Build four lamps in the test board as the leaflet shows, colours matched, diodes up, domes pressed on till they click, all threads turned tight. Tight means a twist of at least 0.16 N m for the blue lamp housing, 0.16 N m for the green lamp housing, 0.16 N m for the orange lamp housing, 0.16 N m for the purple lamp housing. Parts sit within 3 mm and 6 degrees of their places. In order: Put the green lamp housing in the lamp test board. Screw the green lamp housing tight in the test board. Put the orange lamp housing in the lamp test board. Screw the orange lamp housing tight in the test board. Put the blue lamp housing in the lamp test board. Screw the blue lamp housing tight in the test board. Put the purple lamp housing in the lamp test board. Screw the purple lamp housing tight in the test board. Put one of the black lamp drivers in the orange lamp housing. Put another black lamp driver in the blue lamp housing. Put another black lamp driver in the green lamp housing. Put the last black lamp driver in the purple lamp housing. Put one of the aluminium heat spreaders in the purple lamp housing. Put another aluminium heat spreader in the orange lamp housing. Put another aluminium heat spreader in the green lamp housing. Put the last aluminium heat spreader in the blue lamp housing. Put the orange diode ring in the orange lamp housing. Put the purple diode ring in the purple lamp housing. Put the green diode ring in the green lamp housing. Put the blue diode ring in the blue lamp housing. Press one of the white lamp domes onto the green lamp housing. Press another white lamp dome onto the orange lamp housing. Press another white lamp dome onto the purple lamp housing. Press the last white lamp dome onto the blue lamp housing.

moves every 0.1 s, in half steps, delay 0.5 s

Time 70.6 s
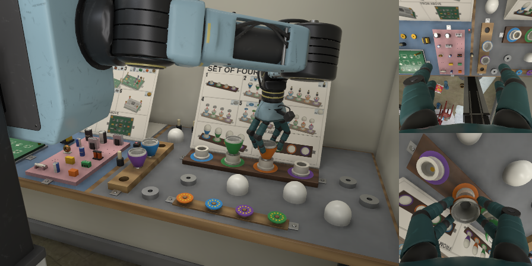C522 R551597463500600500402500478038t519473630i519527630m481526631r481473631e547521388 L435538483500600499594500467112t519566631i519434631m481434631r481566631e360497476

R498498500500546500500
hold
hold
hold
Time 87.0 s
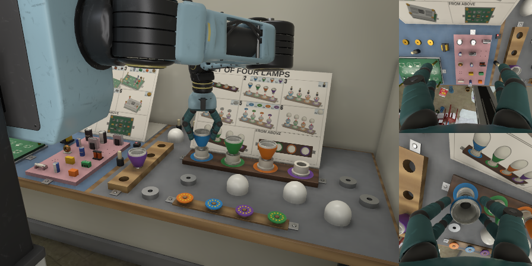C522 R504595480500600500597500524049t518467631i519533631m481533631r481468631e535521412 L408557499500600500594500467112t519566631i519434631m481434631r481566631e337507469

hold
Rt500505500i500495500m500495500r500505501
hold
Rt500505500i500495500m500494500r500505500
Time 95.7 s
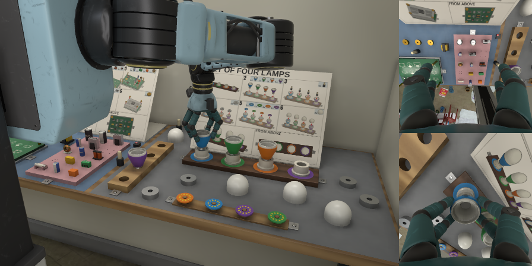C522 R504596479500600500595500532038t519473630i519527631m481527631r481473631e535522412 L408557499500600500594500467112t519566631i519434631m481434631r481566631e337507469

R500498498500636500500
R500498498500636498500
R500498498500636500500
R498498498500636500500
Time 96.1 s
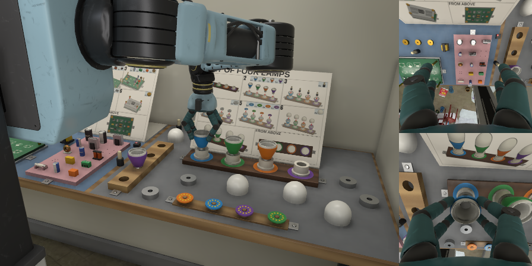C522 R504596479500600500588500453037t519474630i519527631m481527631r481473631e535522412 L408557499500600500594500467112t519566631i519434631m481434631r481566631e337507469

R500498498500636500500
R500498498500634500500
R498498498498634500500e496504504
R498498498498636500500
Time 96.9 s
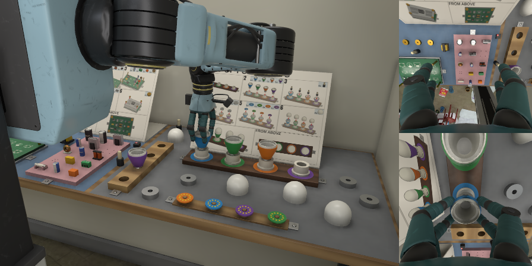C522 R504596480500600500447500415037t519474630i519527631m481527631r481473631e535525411 L408557499500600500594500467112t519566631i519434631m481434631r481566631e337507469

R498498498500636500500
R498498498500628500500t499509498i500484496m500485496r500515496
R498498498500590500500t500503499i500495499m500495499r500505499
Rt500499500i500501500m500501500r500499500
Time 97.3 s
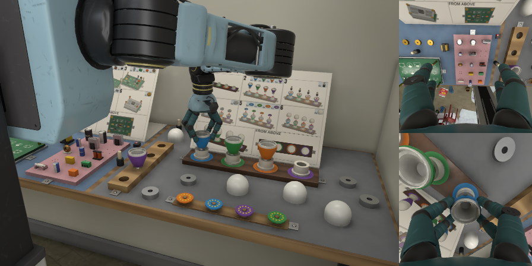C522 R504596480500600500402500480037t519474630i519527631m481526631r481473631e535526411 L408557499500600500594500467112t519566631i519434631m481434631r481566631e337507469

Rt500497500i500503500m500503500r500497500
Rt500496500i500504500m500504500r500496500
Ri500504500
R500498496500500500500
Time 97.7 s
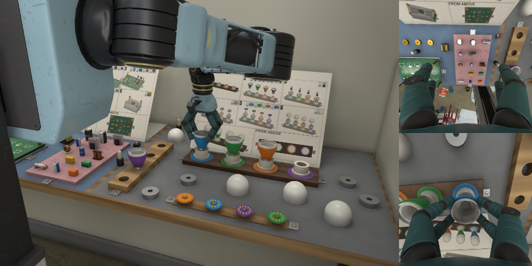C522 R504596480500600500420500560038t519473630i519527631m481527631r481473631e535527411 L408557499500600500594500467112t519566631i519434631m481434631r481566631e337507469

Rm500502500
Rm500502500r500499500
R500500498t500499500
hold
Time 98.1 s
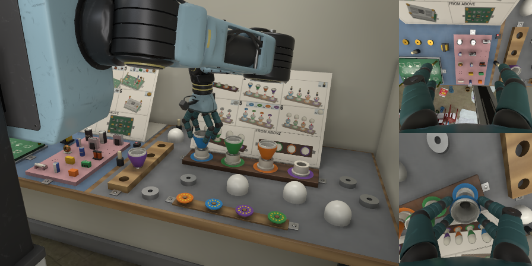C522 R504596480500600500424500565044t519470630i519530631m481530631r481469631e535527411 L408557499500600500594500467112t519566631i519434631m481434631r481566631e337507469

Rm500501500
Rt500499500
Rt500499500
R500498498500494500500t500499500
R500498498500456500500t500500501
R500498498500412500500
R500498498500380500500
R500498498500368500500e500488504
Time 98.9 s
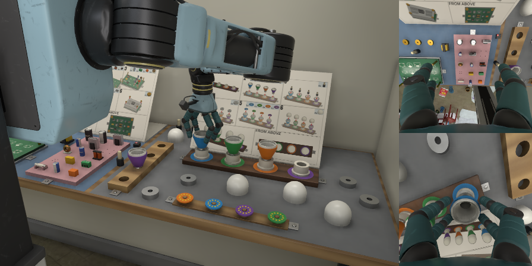C522 R504596479500600500424500565048t519467630i519532631m481532631r481468631e535527411 L408557499500600500594500467112t519566631i519434631m481434631r481566631e337507469

R498498498502366500500
R498500498500364500500
R498500498500364500500
R500498498500364500500
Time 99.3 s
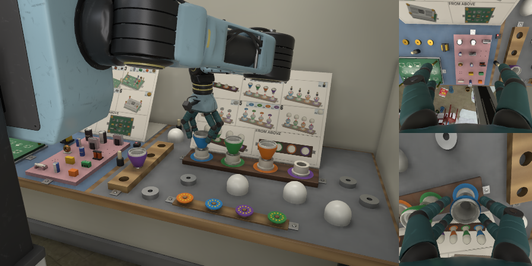C522 R504596479500600500408500538049t519467631i519532631m481532631r481468631e535526411 L408557499500600500594500467112t519566631i519434631m481434631r481566631e337507469

R500498498500366500500
R500498498500366500500
R500500498500366500500
R500500498500364500500
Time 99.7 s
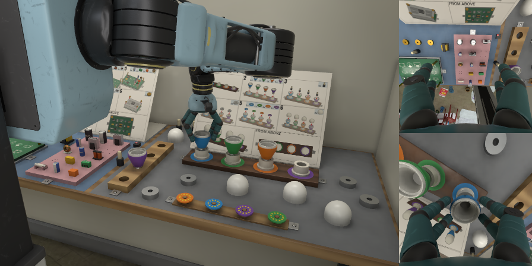C522 R504596479500600500413500450049t519467631i519532631m481532631r481468631e535525411 L408557499500600500594500467112t519566631i519434631m481434631r481566631e337507469

R500498498500364500500
R498498498502364502500e500490504
R498498498502366502500
R500498498502366500500
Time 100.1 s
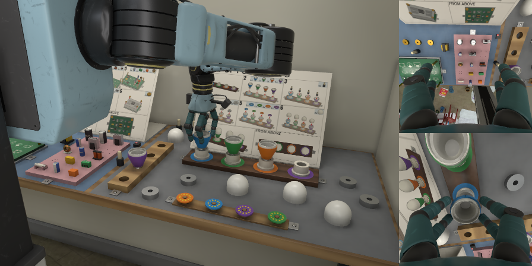C522 R504596480500600500467500406049t519467631i519532631m481532631r481468631e535524411 L408557499500600500594500467112t519566631i519434631m481434631r481566631e337507469

R500500496500366500500
R500498498500364500500
R500498498500364500500
R500498498500364500500
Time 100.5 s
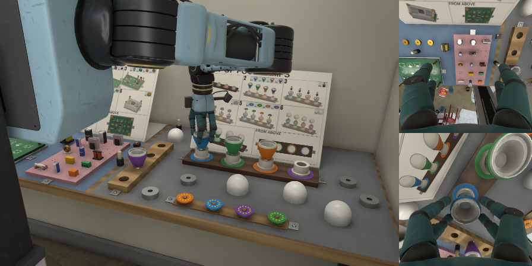C522 R504596480500600500555500416049t519467631i519532631m481532631r481468631e535523412 L408557499500600500594500467112t519566631i519434631m481434631r481566631e337507469

R500500498500366500500
R500500498500366500500
R500498498500364502500
R498498498500372502500
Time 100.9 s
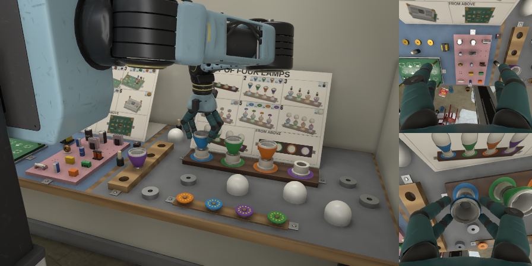C522 R504596479500600500596500473049t519467631i519532631m481532631r481468631e535522412 L408557499500600500594500467112t519566631i519434631m481434631r481566631e337507469

R500498498500410500500e498494504
R500500498502454500500
hold
Rt500505500i500495501m500495501r500505501
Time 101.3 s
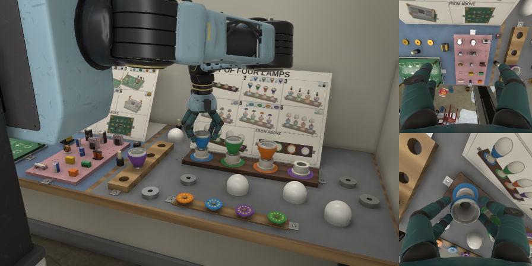C522 R504596480500600500586500551049t519467631i519532631m481532631r481468631e535522412 L408557499500600500594500467112t519566631i519434631m481434631r481566631e337507469

hold
Rt500505500i500495500m500495500r500505500
Ri500498500m500498500r500501500
Rt500505499i500491498m500491498r500509498
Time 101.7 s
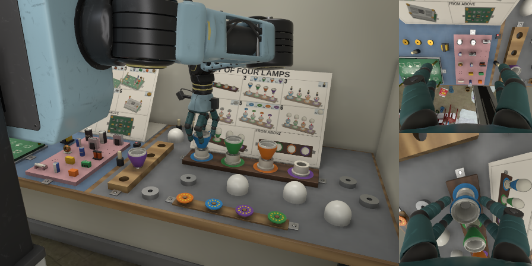C522 R504596480500600500551500586049t519467631i519532631m481532631r481468631e535521412 L408557499500600500594500467112t519566631i519434631m481434631r481566631e337507469

Rt500511497i500483495m500483495r500517495
R498498498500508500500t500515496i500477493m500477493r500524493
R498498498500546500500
R498498498500590500500
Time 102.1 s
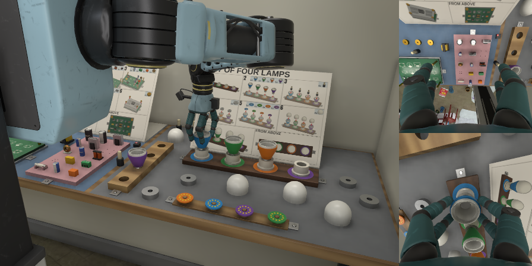C522 R504596480500600500551500586040t519472631i519528631m481529631r481471631e535521412 L408557499500600500594500467112t519566631i519434631m481434631r481566631e337507469

R498498498500620500500
R500498498500632500500r500521494
R500498498500636500500
R498498498500638500500e498500504
R498498498500638500500
R498498498500638500500
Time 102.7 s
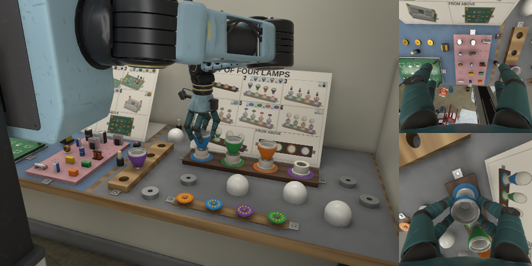C522 R504596480500600500582500558037t519474631i519527631m481527631r481473631e535521412 L408557499500600500594500467112t519566631i519434631m481434631r481566631e337507469

R498498498500638500500
R498498498500638500500
R498498498500636500500
R498498498500636500500
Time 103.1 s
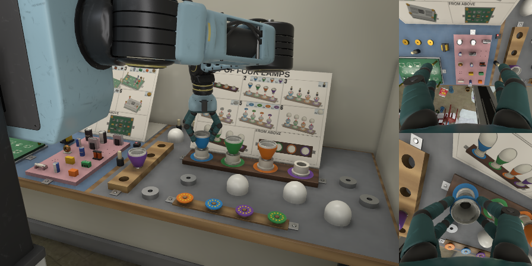C522 R504596480500600500599500489037t519474631i519527631m481527631r481473631e535522412 L408557499500600500594500467112t519566631i519434631m481434631r481566631e337508469

R498498498500638500500
R498498498500638500500
R498498498500638500500e498502502
R498498498498636500500
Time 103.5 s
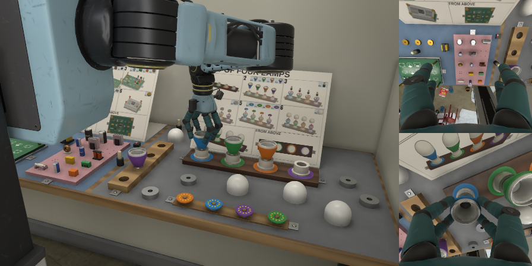C522 R504597480500600500551500414037t519474631i519527631m481527631r481473631e535523411 L408557499500600500594500467112t519566631i519434631m481434631r481566631e337508469

R498498498498636500500
R498498498500638500500
R498498498500638500500
R498498498500638500500
